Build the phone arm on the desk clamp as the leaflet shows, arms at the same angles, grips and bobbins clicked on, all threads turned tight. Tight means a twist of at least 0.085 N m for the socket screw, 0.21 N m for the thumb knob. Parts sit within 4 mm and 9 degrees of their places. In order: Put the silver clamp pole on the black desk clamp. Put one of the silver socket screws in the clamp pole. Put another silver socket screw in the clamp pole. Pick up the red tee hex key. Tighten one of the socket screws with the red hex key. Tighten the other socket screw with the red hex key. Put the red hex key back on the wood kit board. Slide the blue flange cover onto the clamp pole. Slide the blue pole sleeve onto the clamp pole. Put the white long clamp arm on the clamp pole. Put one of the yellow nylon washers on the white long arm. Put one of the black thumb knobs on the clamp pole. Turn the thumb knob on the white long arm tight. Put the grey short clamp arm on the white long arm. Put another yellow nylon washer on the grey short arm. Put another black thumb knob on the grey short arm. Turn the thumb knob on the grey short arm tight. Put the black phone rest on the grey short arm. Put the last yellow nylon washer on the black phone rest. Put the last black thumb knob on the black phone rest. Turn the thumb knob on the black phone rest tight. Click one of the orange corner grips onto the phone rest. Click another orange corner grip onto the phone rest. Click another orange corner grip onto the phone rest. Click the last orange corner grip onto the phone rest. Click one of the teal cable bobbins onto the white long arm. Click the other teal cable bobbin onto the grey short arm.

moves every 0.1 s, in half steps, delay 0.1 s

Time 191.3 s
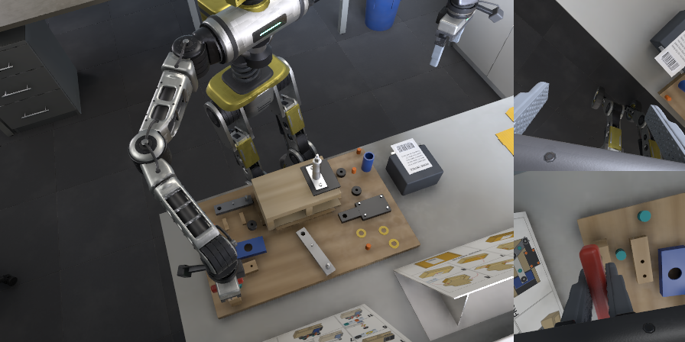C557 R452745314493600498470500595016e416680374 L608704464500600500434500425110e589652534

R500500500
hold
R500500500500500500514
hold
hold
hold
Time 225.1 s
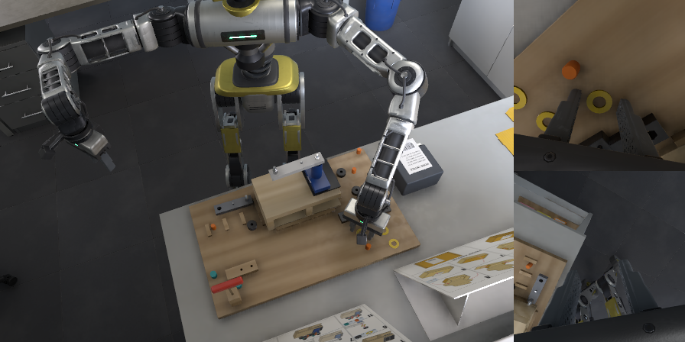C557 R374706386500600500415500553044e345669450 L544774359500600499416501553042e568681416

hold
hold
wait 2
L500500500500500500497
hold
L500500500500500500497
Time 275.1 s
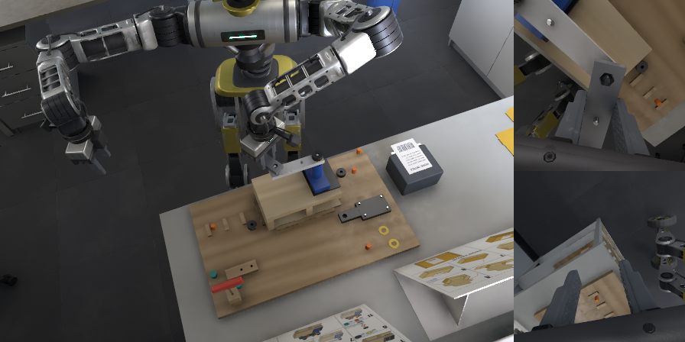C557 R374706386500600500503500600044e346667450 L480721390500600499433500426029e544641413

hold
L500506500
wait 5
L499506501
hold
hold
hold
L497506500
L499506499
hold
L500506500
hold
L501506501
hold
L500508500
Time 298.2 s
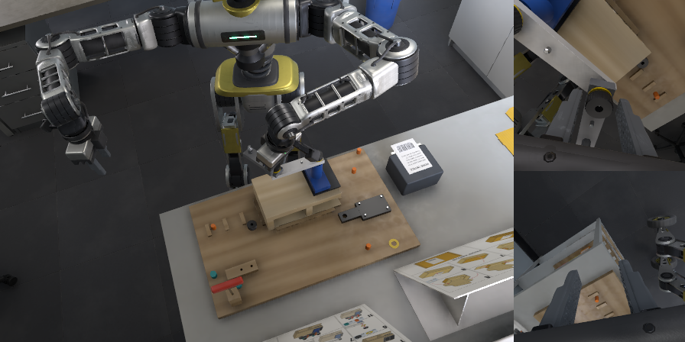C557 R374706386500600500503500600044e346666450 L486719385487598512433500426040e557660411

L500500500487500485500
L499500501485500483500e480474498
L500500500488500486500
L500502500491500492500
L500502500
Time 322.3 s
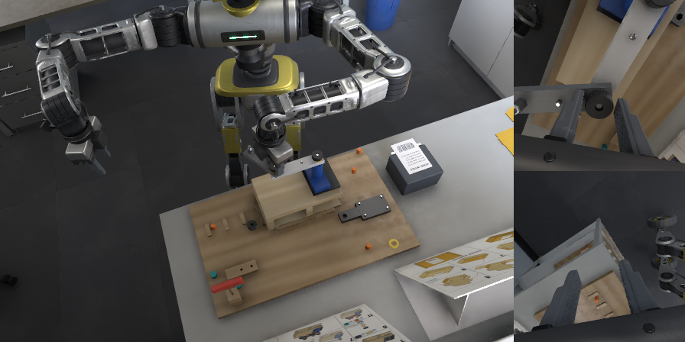C557 R374706386500600500503500600044e346666450 L486720385500600500553500415036e554668408

hold
hold
L500500500500454500500e501492501
L500500500500408500500
L500500500500390500500
L500500500500388500500e501492501
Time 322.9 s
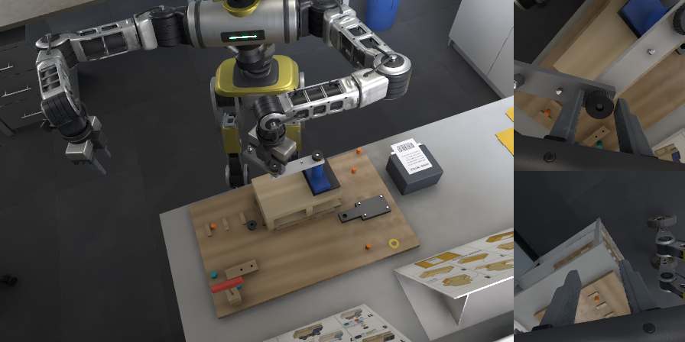C557 R374706386500600500503500600044e346666450 L486720385500600500584500445036e554667408

L500500500500388500500
L500500500500388500500
L500502500500388500500e497492500
L500500500500390500500
L500498500500390500500
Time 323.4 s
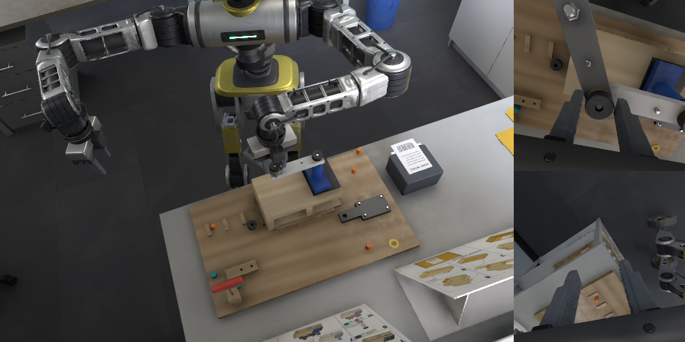C557 R374706386500600500503500600044e346666450 L486720385501600499589500545036e553666409

L500500500500388500500e499488501
L500500500500388500500
L500500500500388500500
L500500500500388500500e499488501
L500500500500388500500
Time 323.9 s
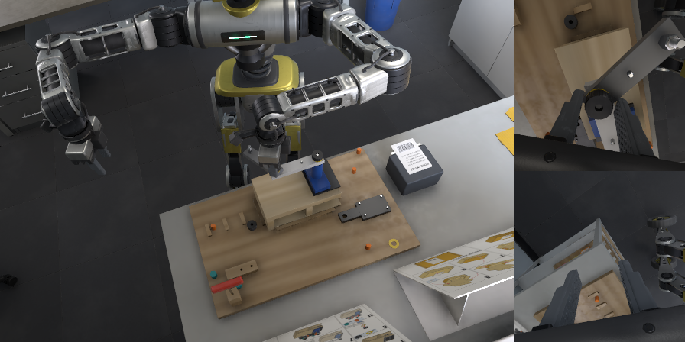C557 R374706386500600500503500600044e346666450 L486720385501600500507500600036e553664409

L500500500500390500500
L500500500501390501500
L500500500501388501500e500488503
L501500499500388500500
L500500500500388500500
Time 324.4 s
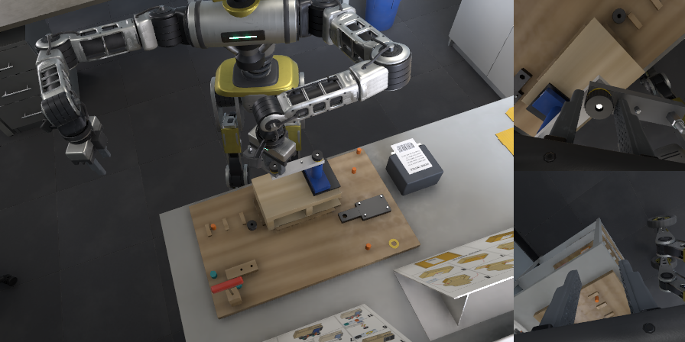C557 R374706386500600500503500600044e346666450 L486720385500600501417500556036e553661409

L500500500500388500500
L500500500500390500500e502484504
L500500500500390500500
L499500501500388500500
L500500500500394500492e502486504
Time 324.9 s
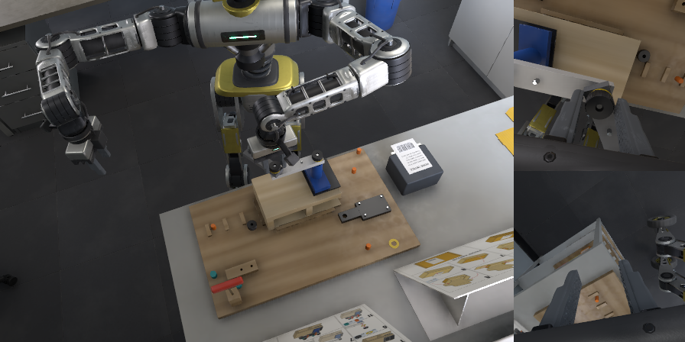C557 R374706386500600500503500600044e346666450 L486720385500600501409500458036e553658410

L500500500500430500500
L500500500500474500492
L500500500500538500500
L500500500500590500500
L500500500500614500492e504512498
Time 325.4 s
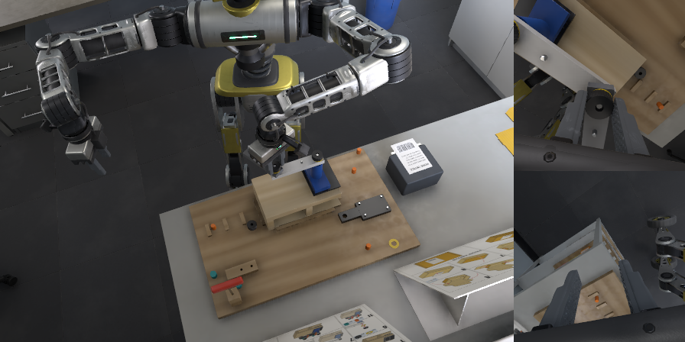C557 R374706386500600500503500600044e346666450 L486720385500600500420500440029e552656410

L500500500500618500500
L500500500500618500500
L500500500500618500500e501508499
L500500500500618500500
L500500500500618500500
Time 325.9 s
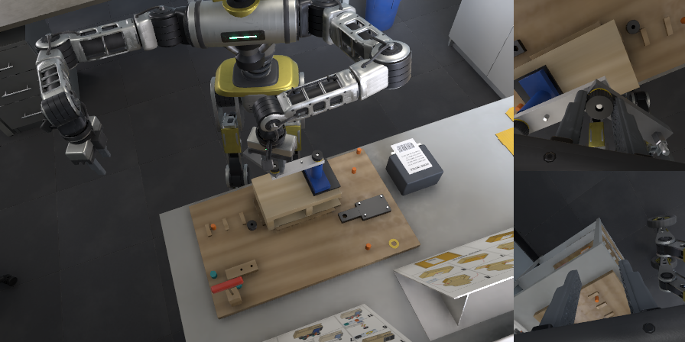C557 R374706386500600500503500600044e346666450 L486720385500600500410500544029e553660409

L500500500500618500500
L500500500500618500500e503506500
L500500500500618500500
L500500500500618500500
L500500500499618501500e503508500
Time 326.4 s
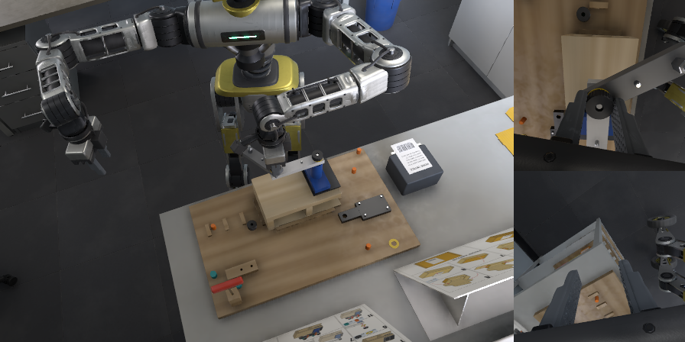C557 R374706386500600500503500600044e346666450 L486720385501600500498500600029e553663409

L500500500499618501500
L500500500500618500500
L500500500499612501500e499506499
L500500500499592501500
L500500500500572500500
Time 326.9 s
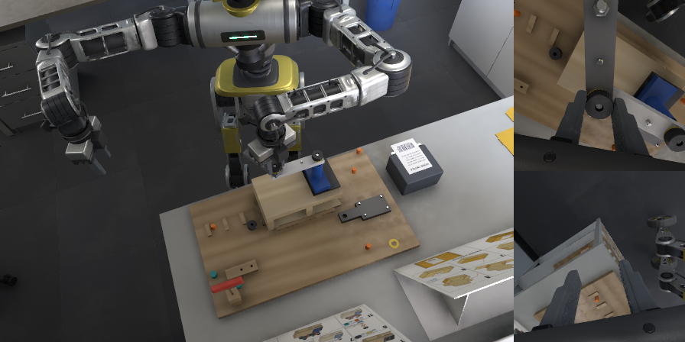C557 R374706386500600500503500600044e346666450 L486720385500600500586500552029e554665409

L500500500500562500500
L499500501500554500500
L500500500499534501500
L500500500
hold
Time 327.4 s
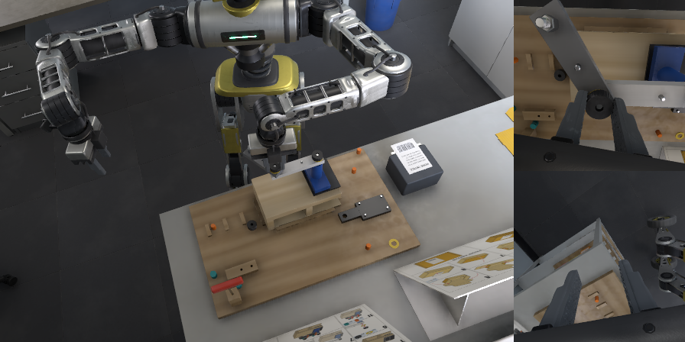C557 R374706386500600500503500600044e346666450 L486720385500600500599500511028e554667409

hold
L500500500500502500514
hold
hold
hold
L500490500
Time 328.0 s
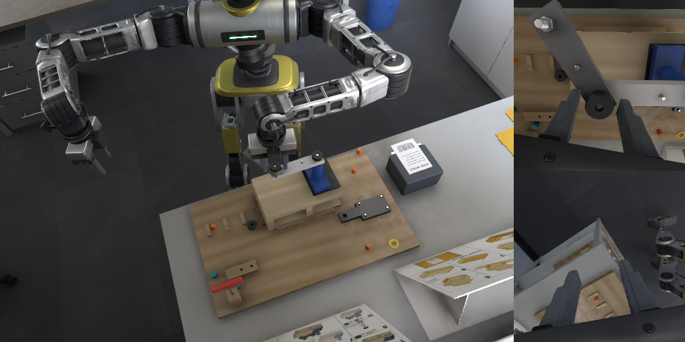C557 R374706386500600500503500600044e346666450 L486720385500600500600500510042e554667408

L500476500
L500454500e497474503
L503432500500498500500e497462506
L513430498500490500530e505464510
L528450496500478500500
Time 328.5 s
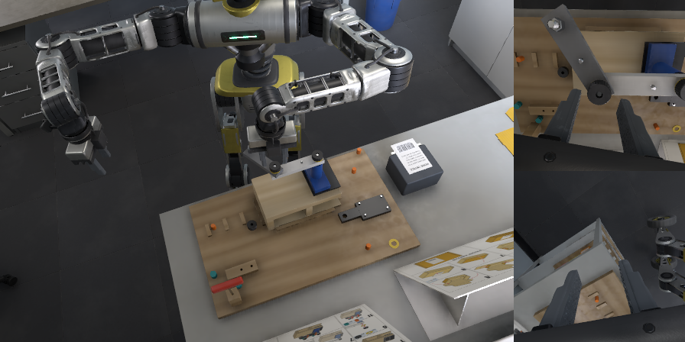C557 R374706386500600500503500600044e346666450 L486711385500600500599500510042e554662409

L548484493500464500500
L569522491500448500500
L583548491500436500500
L586558490500432500500
L589560490501432499500e559524539
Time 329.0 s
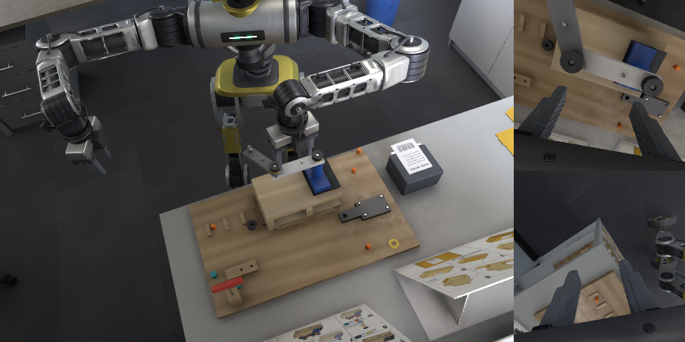C557 R374706386500600500503500600044e346666450 L500710383500600499588501547072e565662415

L589560490501430499500e558524544
L590560489500430500500e554528545
L590562489500432500500e547528544
L587560489500432500500e541520544
L587560489500430500500
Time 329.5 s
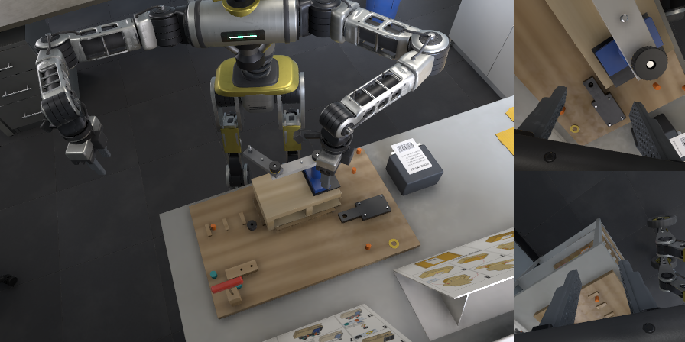C557 R374706386500600500503500600044e346666450 L525726380500600500541500591072e580669427

L586560488500432500500
L583564491500436500500
L571570492500446500500
L552580494500460500500
L532586495500476497500
